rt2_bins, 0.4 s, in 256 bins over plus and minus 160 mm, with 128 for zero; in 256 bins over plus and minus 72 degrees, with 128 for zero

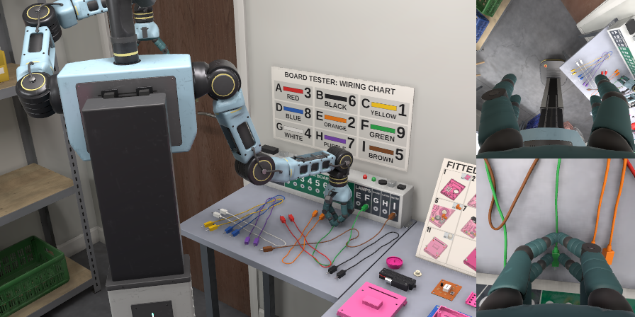R 192 -594 16, -1 0 -100, 61 79 0, 0, tips 19 -2 131, 19 7 132, -19 10 130, -19 -11 130. L 411 -31 530, 0 0 -100, 0 -100 0, 112, tips 19 66 131, 19 -66 131, -19 -66 131, -19 66 131. Base. Camera -1314 -152 936, 91 -8 -40, -11 -99 -5

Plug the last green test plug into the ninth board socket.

0 129 127 163 128 127 126 255 128 128 128 128 128 128 128 128 128 128 128 128 128 128 128 128 128 128 0 128 128 128 128 128 128 128 128 128 128 128 128 128 128 128
